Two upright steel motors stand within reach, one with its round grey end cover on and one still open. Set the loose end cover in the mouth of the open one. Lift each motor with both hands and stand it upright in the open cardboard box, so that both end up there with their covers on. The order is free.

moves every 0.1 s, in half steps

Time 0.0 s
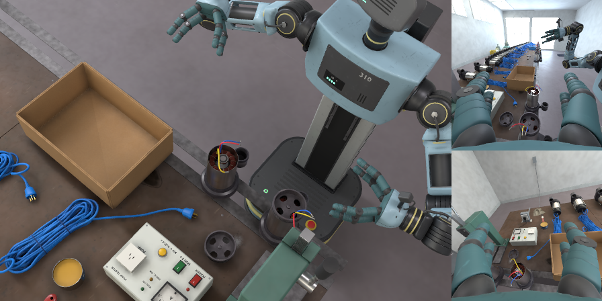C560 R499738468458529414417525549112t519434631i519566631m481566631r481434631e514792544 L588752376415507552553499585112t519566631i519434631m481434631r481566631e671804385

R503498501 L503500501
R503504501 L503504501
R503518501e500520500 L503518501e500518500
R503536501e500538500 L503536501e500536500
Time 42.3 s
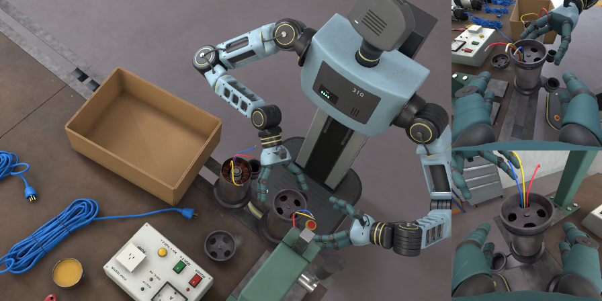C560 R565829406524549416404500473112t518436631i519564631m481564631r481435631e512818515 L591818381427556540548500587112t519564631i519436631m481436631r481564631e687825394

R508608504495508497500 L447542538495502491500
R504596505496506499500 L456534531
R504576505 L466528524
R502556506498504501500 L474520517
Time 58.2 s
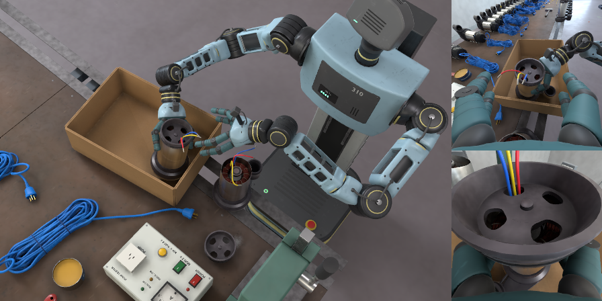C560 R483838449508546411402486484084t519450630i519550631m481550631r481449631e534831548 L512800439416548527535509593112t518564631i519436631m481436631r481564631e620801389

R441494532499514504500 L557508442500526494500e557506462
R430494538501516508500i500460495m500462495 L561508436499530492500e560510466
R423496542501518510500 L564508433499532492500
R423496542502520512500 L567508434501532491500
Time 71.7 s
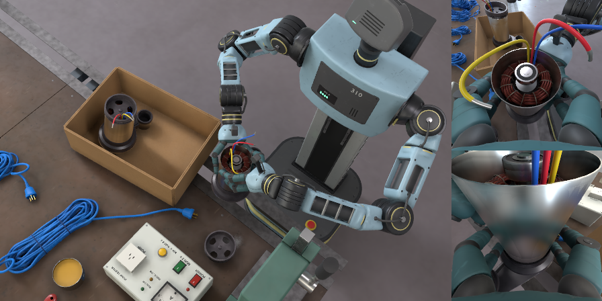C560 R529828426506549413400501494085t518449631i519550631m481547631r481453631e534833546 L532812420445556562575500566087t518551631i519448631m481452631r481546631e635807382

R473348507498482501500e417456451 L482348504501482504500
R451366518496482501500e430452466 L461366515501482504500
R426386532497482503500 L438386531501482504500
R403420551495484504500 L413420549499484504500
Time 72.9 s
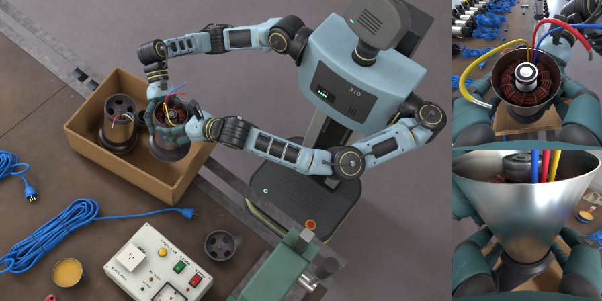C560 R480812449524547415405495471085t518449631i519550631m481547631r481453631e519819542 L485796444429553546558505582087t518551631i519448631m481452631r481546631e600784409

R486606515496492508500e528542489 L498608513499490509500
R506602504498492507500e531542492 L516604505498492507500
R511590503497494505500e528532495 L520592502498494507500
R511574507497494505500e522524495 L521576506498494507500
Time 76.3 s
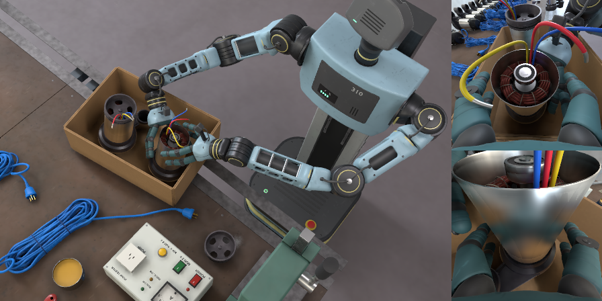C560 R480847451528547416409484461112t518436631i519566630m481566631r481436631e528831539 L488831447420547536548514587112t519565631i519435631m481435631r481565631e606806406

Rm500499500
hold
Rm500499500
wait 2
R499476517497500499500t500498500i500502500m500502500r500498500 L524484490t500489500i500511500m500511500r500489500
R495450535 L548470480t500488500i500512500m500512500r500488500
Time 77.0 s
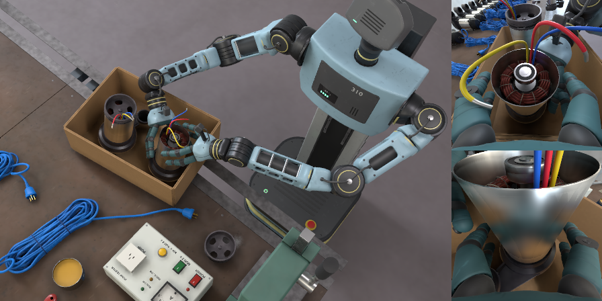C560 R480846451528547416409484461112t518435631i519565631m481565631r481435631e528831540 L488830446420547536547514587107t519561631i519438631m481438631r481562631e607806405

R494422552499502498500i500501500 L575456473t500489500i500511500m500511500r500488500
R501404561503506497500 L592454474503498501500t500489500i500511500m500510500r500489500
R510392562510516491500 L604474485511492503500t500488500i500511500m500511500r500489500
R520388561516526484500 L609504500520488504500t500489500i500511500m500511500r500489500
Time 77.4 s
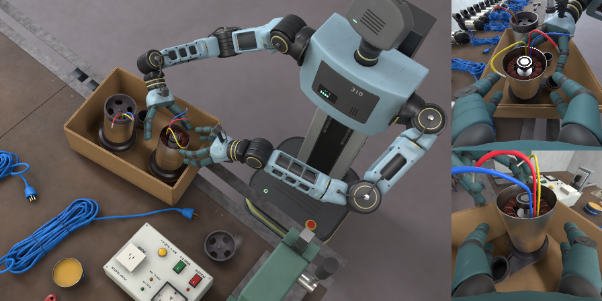C560 R479834459526547416408486463112t518434631i519566631m481566631r481434631e528827547 L500824442419547536546514588080t519548631i519451631m481450632r481549631e618807393

R518384555519532481500e498468540 L608534515525484505500t500489500i500511500m500511500r500489500
R507382548520530483500 L603552525525484505500t500488500i500511500m500511500r500489500
R488380540515522489500 L587568535518488505500t500488500i500511500m500511500r500488500
R473382534509514495500 L570580540512492504500t500488500i500512500m500511500r500488500
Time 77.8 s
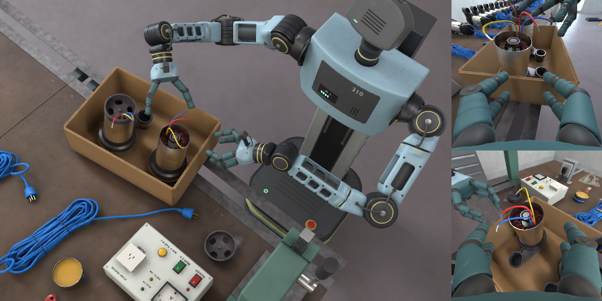C560 R481815469517554417402498479112t518434631i519566631m481566631r481434631e526820553 L517830444415540534538503593053t519533631i519464632m481463632r481536631e633821391

R464392526504508499500 L554582541506494504500t500488500i500512500m500512500r500488500
R463404523502506499500 L540576539503496503500t500487500i500513500m500513500r500487500
R470424516502504499500 L530560532501496504500t500494500i500513500m500513500r500487500
R477442512503504501500 L523546524t500495499i500506499m500507499r500494499
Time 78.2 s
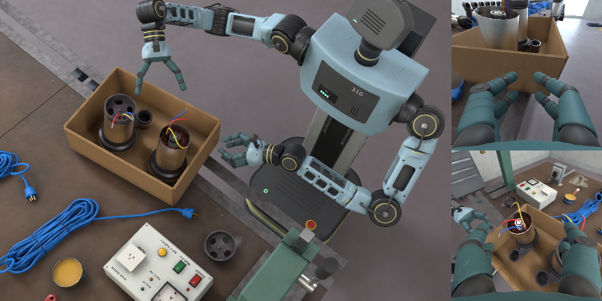C560 R474796474513556419401501484112t518434631i519566631m481566631r481434631e519809553 L526844451412536532534500594021t519517631i519480632m481479632r481520632e642832398

R487464506 L515526514i500506499m500507499r500495499
L508512506t500495499i500506498m500506498r500495498
Lt500499500i500503500m500503500r500497500
Lt500496499i500506498m500507498r500493498
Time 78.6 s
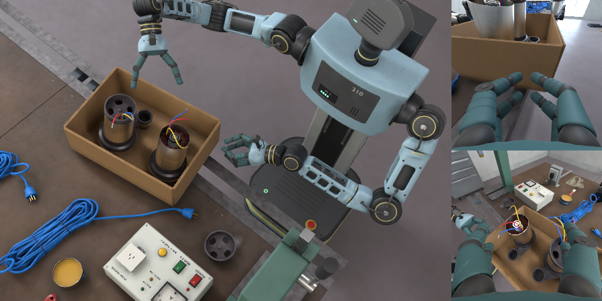C560 R472792475512557419401500485112t518434631i519566631m481566631r481434631e517805553 L528848453412536531534500594011t519513630i519486630m481486630r481514630e644835400

Lt500501501i500499501m500499501r500501501
Li500499501m500499501r500501501
hold
Lt500501500
R504498501
R506498500
hold
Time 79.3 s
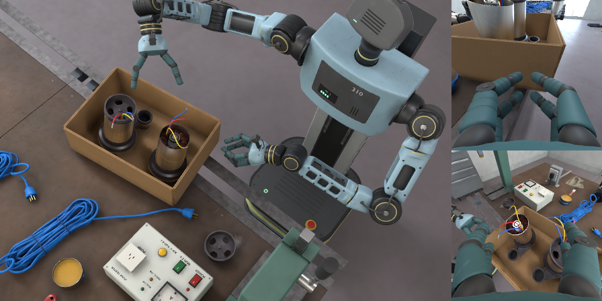C560 R472792475512557419401500486112t518434631i519566631m481566631r481434631e517805553 L528848453412536531534500594012t519514631i519486631m481486631r481514631e644835400

hold
hold
L486498502
L470496504
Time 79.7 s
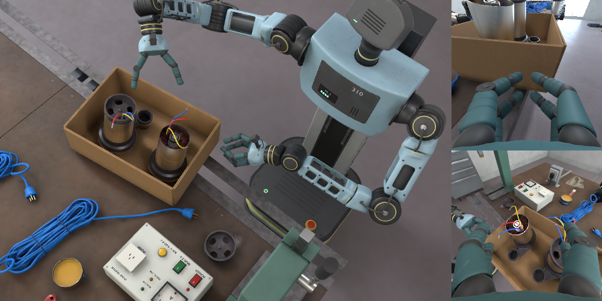C560 R472792474512557419401500486112t518434631i519566631m481566631r481434631e517805553 L526848453412536531534500594012t519514631i519486631m481486631r481514631e643835401

L458494505
L453492505
L453494503
L452494501
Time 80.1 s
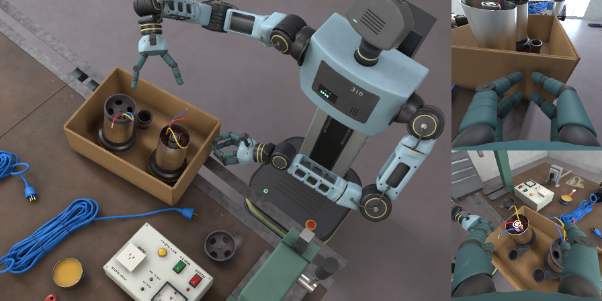C560 R472792474512557419401500486112t518434631i519566631m481566631r481434631e517805553 L518847454412536532534500594011t518513630i519486631m481486631r481514631e636833402

L454496500
L441498500500500500500
L430500504
R489506504 L425502503t502501502
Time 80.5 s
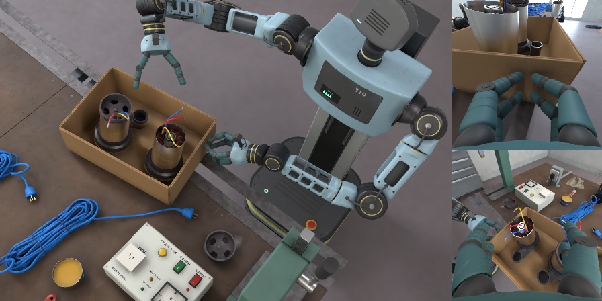C560 R473791474512557419401500486112t518434631i519566631m481566631r481434631e517805553 L512847453412535533535500593012t517514630i519486631m481486631r481514631e630830403

R489506504 L425502503t502501503
L429502502
L431500501t502499502
L432500499t503498501
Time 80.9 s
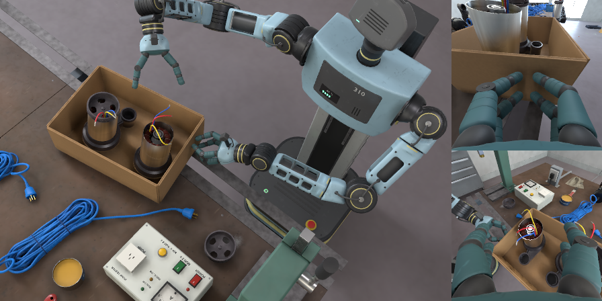C560 R473791474512557419401500486112t518434631i519566631m481566631r481434631e517805553 L504847454412534534536500593014t518517632i519486631m481486631r481514631e622826405

L432500499t503497501
L433500501
L431500501t502495500
L431500501t502494499
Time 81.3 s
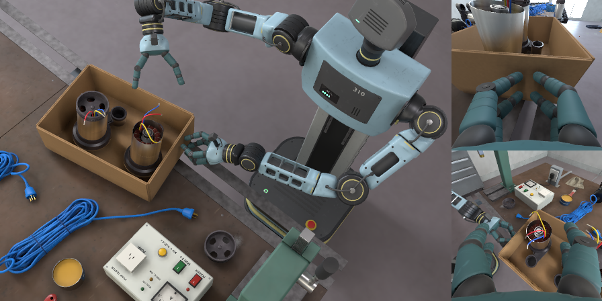C560 R473791474512557419401500486112t518434631i519566631m481566631r481434631e517805553 L494847453412535534536500593014t519516632i519486631m481486631r481514631e614820408

L433502501t502494499
L433502501t502495499
L435502500
L441500498e447444551
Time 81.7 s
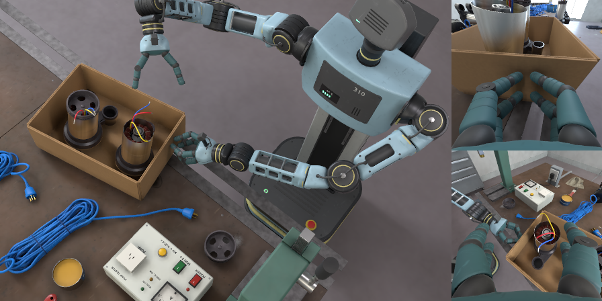C560 R473791474512557419401500486112t518434631i519566631m481566631r481434631e517805553 L487847454412534534536500593010t519512630i519486631m481486631r481514631e606812413

L453498497
Lt501499501
hold
Lt501500502
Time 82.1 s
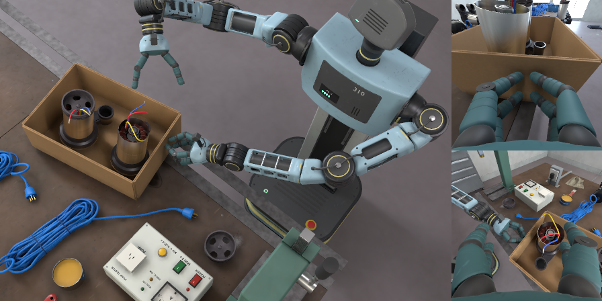C560 R473791474512557419401500486112t518434631i519566631m481566631r481434631e517805553 L483847453412534533536501593010t519512630i519486631m481486631r481514631e602807416

hold
Lt501501502
hold
R498502501 L493500504t500508501i500494500m500494500r500506500
R506502492500502500500 L515492499501498496500t500522501i500482500m500482500r500518500
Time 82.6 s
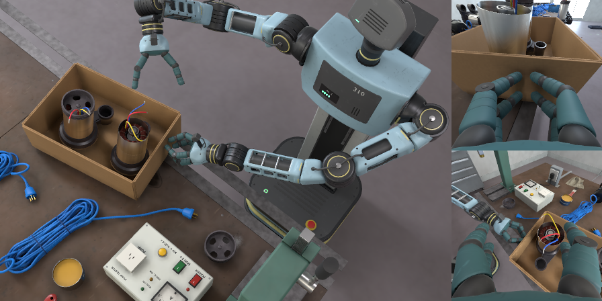C560 R472791474512557419401500486112t518434631i519566631m481566631r481434631e517805553 L483847452412535533535500594014t519513630i519483631m481483631r481517631e602808416

R515504482500504500500 L537480492t500535500i500471500m500471500r500529500
R534502468502506499500 L572462474t501552496i500464499m500464499r500536499
R552500452502508499500 L600446453500496500500t500547493i500466500m500466500r500534500
R567504434503510501500 L619442434499494498500t500521499i500476500m500475500r500524500
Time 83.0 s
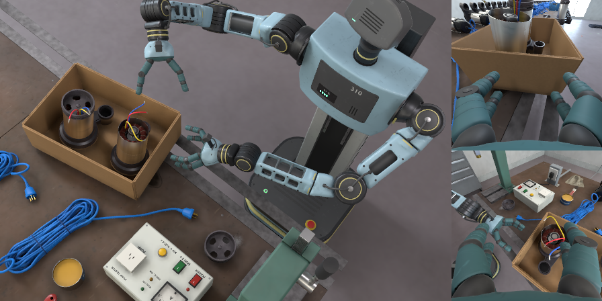C560 R477792468509558419401501490112t518434631i519566631m481566631r481434631e518807553 L494841448412536532534499594108t519569628i519445632m481445632r481555632e612815406

R576510418503512501500 L624446424499494496500t499504502i500484499m500485499r500516499
R581520406503514501500 L623452418498494494500t499495503e604494407
R584532397504516499500 L618454417498494492500m500497499
R586546390504518499500 L618454415498494492500
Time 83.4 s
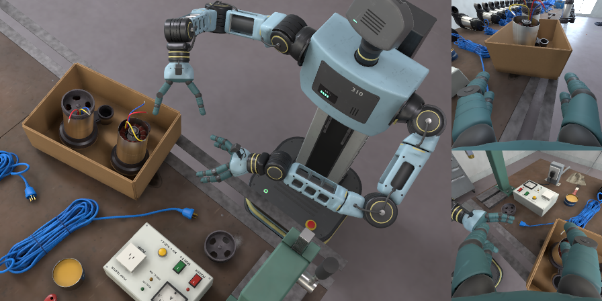C560 R490797452501560420400500498112t518434631i519566631m481566631r481434631e518806553 L514833434412540527530500595112t518567631i519434631m481435631r481566631e631817390

R587556385504518499500e473422500 L618454415497492490500
R579562394502518499500e467410490 L613458421499494492500
R568562411502516499500e467462464 L603462429499494492500
R554562421502514499500 L592466434498496492500
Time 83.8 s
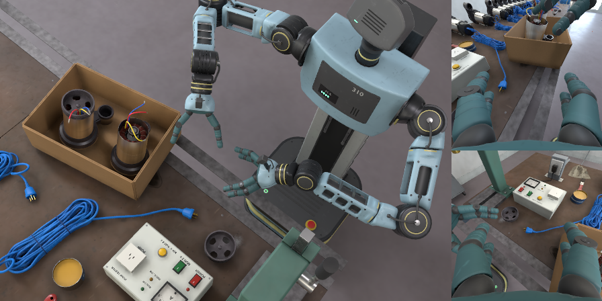C560 R503807434493563422400501509112t518434631i519566631m481566631r481434631e513794551 L533826420413544523525499597112t518566631i519433631m481434631r481566631e649811379

R554566415502514499500 L593464432498494492500
R563574402504516499500 L604460424498494492500
R570578393504516501500 L614458418499494492500
R573578390504518501500 L619456415499494492500
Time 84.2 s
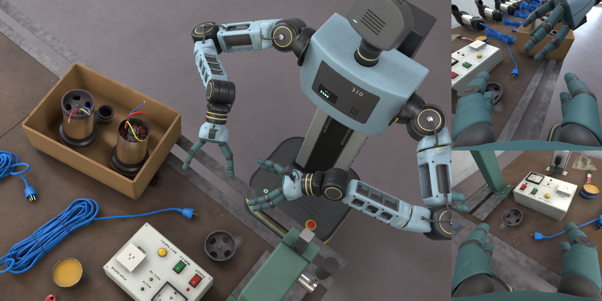C560 R512820418487564425402501518112t518434631i519566631m481566631r481434631e510810533 L549819407414548519522500598112t518566631i519433631m481434631r481566631e667802375

R571576395504516501500 L619456415499494492500
R565574403504516501500 L618454415497492490500
R556570412504516501500 L614456418497492490500
R545566420503514501500 L609458422499494492500
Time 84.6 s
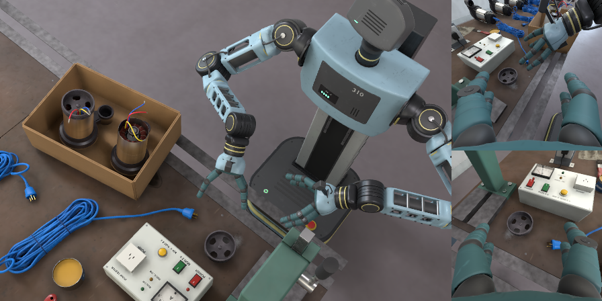C560 R522833401480566428404501527112t518434631i519566631m481566631r481434631e515822512 L569812392416552514517500599112t518566631i519433631m481434631r481566631e689792379

R532566431503510501500 L598462432500496494500
R519564441 L584466441500496494500
R506560454 L567472453498496494500
R497556465500502500500 L551480464
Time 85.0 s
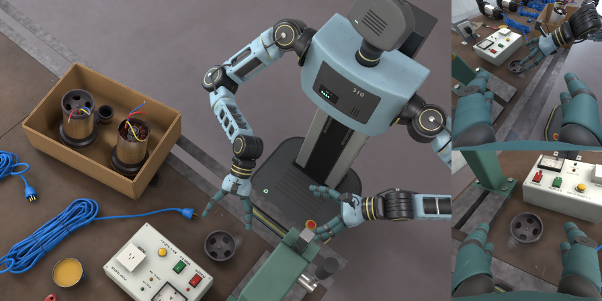C560 R526843391478567429405501530112t518434631i519566631m481566631r481434631e520827502 L583807382417555512514500599112t518566631i519433631m481434631r481566631e703785386

R493546473 L533488479
R491538480 L516494491499498498500
R494524487 L506496498
hold
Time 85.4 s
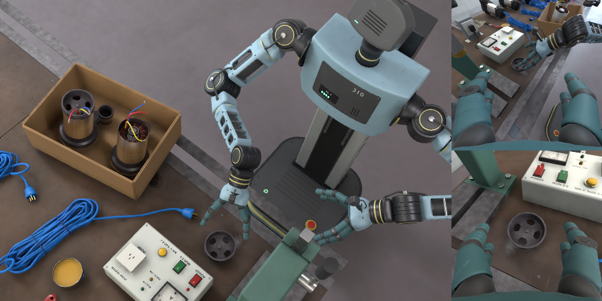C560 R525849387477567429405501531112t518434631i519566631m481566631r481434631e522828500 L586806379418556511513500599112t518566631i519433631m481434631r481566631e706783389

L499498504500500500500
hold
hold
L501498502
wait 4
R497500503 L499500503
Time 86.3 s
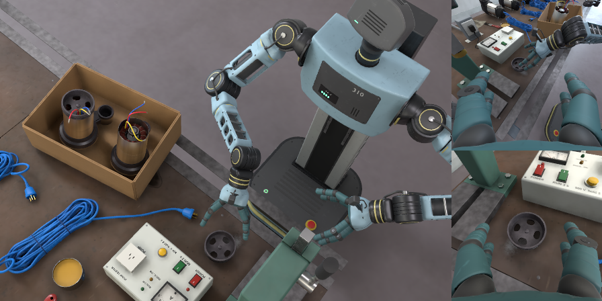C560 R524850387477567429405501531112t518434631i519566631m481566631r481434631e522828500 L586806380418556511514500599112t518566631i519433631m481434631r481566631e706783389

L497500505
hold
R499498504
hold
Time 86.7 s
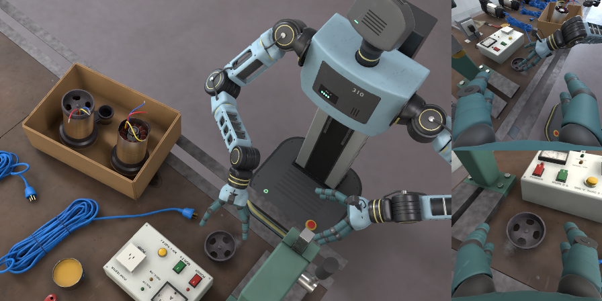C560 R524850388477567429405501531112t518434631i519566631m481566631r481434631e522828500 L586806380418556511514500599112t518566631i519433631m481434631r481566631e706783388

L501498502
hold
R499502498t500505500i500495500m500495500r500506500
R496516487
R492528475501500502500t500505500i500495500m500495500
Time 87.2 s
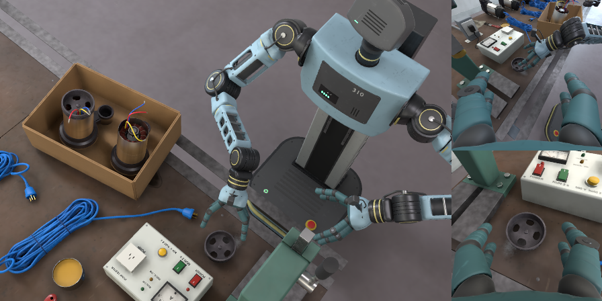C560 R524851386477567429405500531107t518438631i519562631m481562631r481439631e522828500 L586806380418556511514500599112t518566631i519433631m481434631r481566631e706783388

R489538468t500503501i500495502m500495502r500505502
R490540463t500501500i500499500m500499500r500501500
R489540461
R488538464r500499499
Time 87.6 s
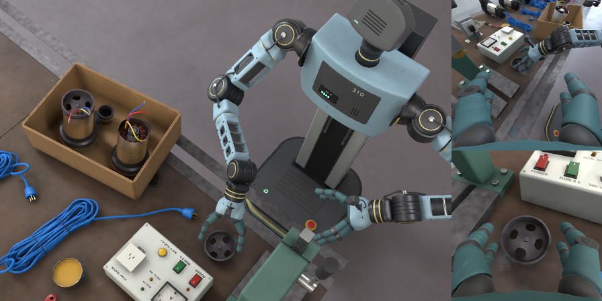C560 R522858379477567430405500531104t518440631i519560632m481560632r481441631e525829495 L586806380418556511514500599112t518566631i519433631m481434631r481566631e706783388

R490532470m500500499
R493522477r500499500
R496512489
R499504496
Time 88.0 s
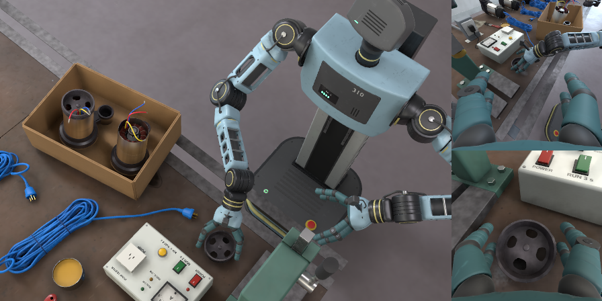C560 R520862375477567430405500531104t518440631i519560631m481560631r481440631e527829491 L586806380418556511514500599112t518566631i519433631m481434631r481566631e706783388

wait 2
Rt500502500i500498500m500497500r500502500
Rt500512500i500488500m500487500r500512500
hold
Rt500510500i500489500m500495500r500499500
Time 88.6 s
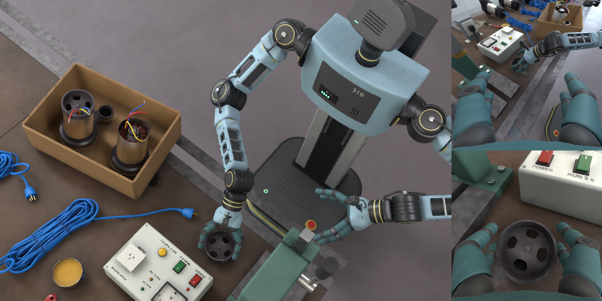C560 R520862375477567430405500531087t518449631i519552631m481554631r481444631e527829491 L586806380418556511514500599112t518566631i519433631m481434631r481566631e706783388

Rt500500501i500497501m500493502r500507502
Rt500507501i500486502m500479502r500522503
Rt500517500i500471499m500464499r500538500
Rt500522499i500466496m500457496r500544497
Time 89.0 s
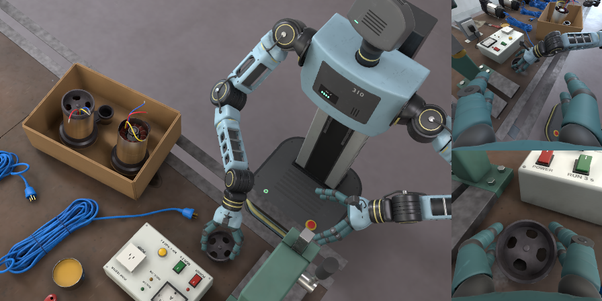C560 R520862375477567430405500531062t518459632i519537633m481553631r481445632e527829491 L586806380418556511514500599112t518566631i519433631m481434631r481566631e706783388

Rt500514499i500476496m500458496
Rt500487499i500521499m500492500r500510499
Rm500491500r500511499
Rm500489499r500513499
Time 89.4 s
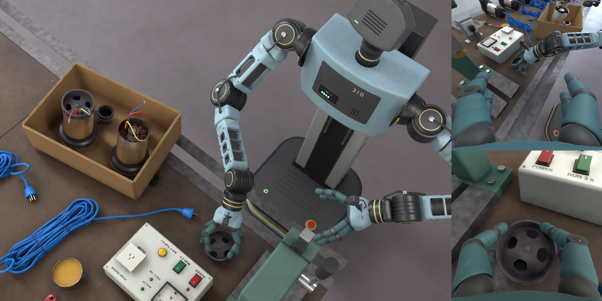C560 R520862375477567430405500531059t518459631i519534632m481554630r481445630e527829491 L586806380418556511514500599112t518566631i519433631m481434631r481566631e706783388

Rm500486500r500515500
Rm500485501r500516501
Rm500483501r500517501
Rm500481501r500519501
Rm500480501r500520501
Rm500478501r500522501
Rm500477501r500524501
Rm500475501r500525501
Rm500474500r500526500
Rm500472500r500528500
Rm500471500r500529500
R501492502m500469500r500531500
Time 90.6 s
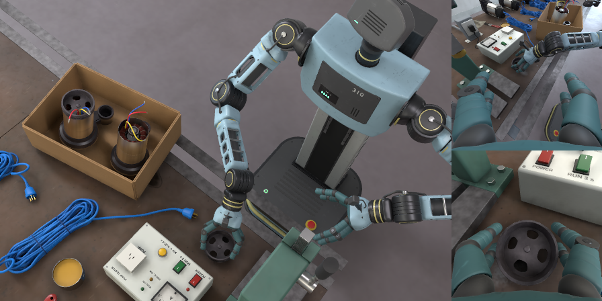C560 R520862375477567430405500531076t518454631i519546631m481554630r481447630e527829491 L586806380418556511514500599112t518566631i519433631m481434631r481566631e706783388

R501470502m500467500r500532500
R497442505m500466499r500533499
R492412515m500465499r500535499
R486394528498504501500m500464498r500536498
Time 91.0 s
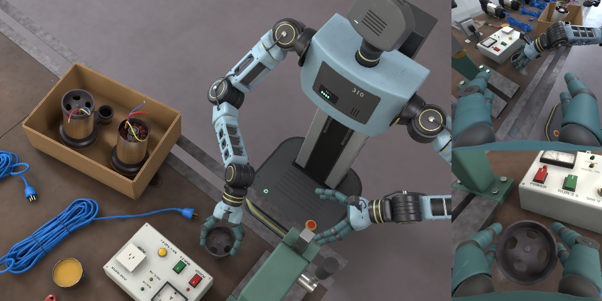C560 R520852376477567429405500531076t518454631i519546631m481553630r481446630e525827491 L586806380418556511514500599112t518566631i519433631m481434631r481566631e706783388

R474388550498514501500m500462498r500538498
R461390567497524503500m500461498r500539498e470484531
R455394582497528503500m500460497r500540497
R451398588495530504500m500458497r500542497
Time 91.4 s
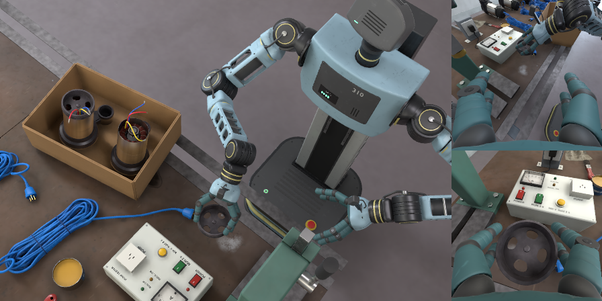C560 R513834387467565432410499543076t518454631i519546631m481553630r481446630e519823496 L586806380418556511514500599112t518566631i519433631m481434631r481566631e706783388

R448402591495530504500m500457496r500543496
R444408592495532504500m500456495r500544495
R439414596495534504500m500455495r500546495
R433422598495538504500m500453494r500547494
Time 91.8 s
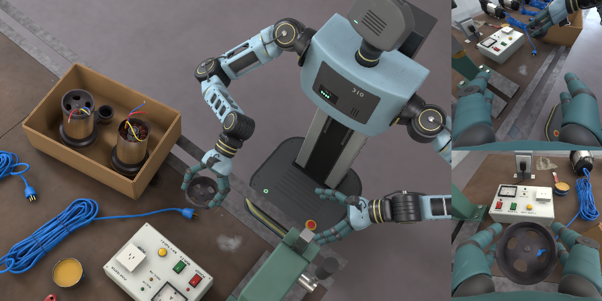C560 R504818403454562437419499558076t518454631i519546631m481553630r481447630e514819503 L586806380418556511514500599112t518566631i519433631m481434631r481566631e706783388

R429434599495544504500m500452494r500548494e466456551
R425446598493550504500m500451493r500549493e460438557
R420464596493554504500e462432559
R420478589493554504500e469436554
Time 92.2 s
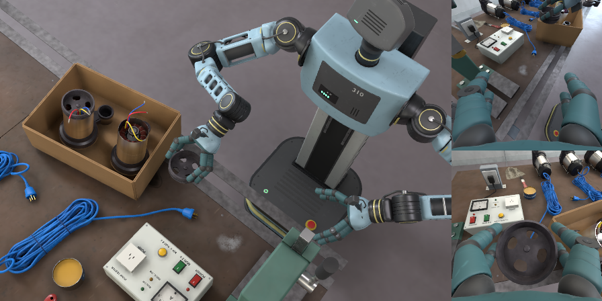C560 R490810419436558450438500579076t518454631i519546631m481553630r481447630e508811513 L586806380418556511514500599112t518566631i519433631m481434631r481566631e706783388

R424490582493552504500e479450547
R431494571494546506500e485458538
R442498561496540506500e490468528
R452498552497532503500e494476521
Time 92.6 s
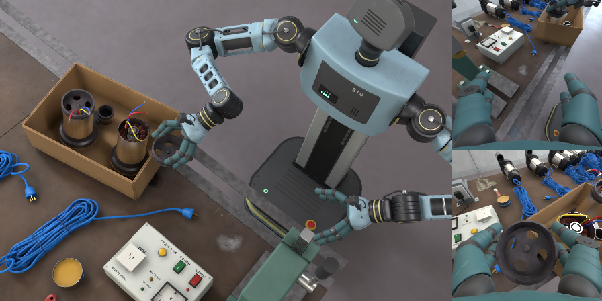C560 R479809431423555466461502592076t518454631i519546631m481553630r481447630e505803521 L585806380418556511514500599112t518566631i519433631m481434631r481566631e706783388

R463498542497526503500e496482514
R474498530496518501500e497486511
R485498518
R494498508
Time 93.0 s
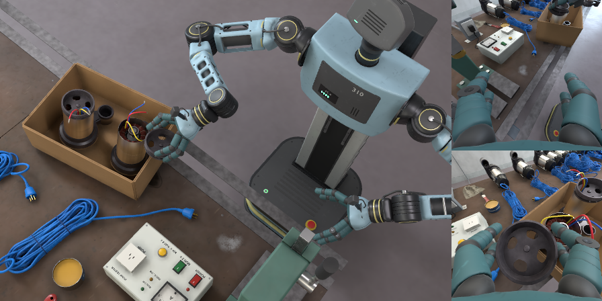C560 R474809436420554473470504595076t518454631i519546631m481553630r481447630e504800523 L585806380418556511514500599112t518566631i519433631m481434631r481566631e706783388

R499498504500502500500
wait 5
R503498501
hold
hold
R487504513
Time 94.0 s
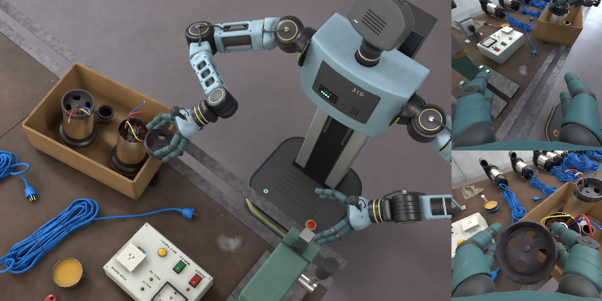C560 R474809436420554474471503596076t518454631i519546631m481553630r481447630e504800523 L586806380418556511514500599112t518566631i519433631m481434631r481566631e706783388

R472508524
R461512534
R456510538
R456510538
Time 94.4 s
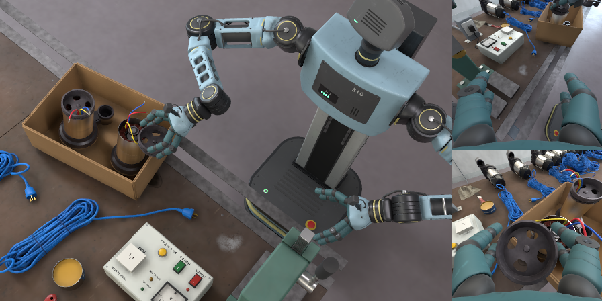C560 R468811441420554474471504596076t518454631i519546631m481553630r481447630e505798529 L585806380418556511514500599112t518566631i519433631m481434631r481566631e706783388

R456506538
R456504540
R455502542
R455500542
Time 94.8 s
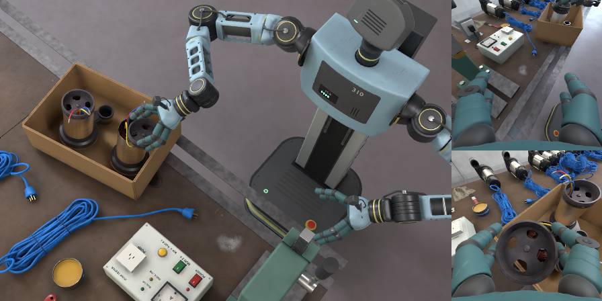C560 R460812447420554474471504596076t518454631i519546631m481553630r481447630e506795537 L585806380418556511514500599112t518566631i519433631m481434631r481566631e706783388

R457498541
R462498538
R465498535
R471500528
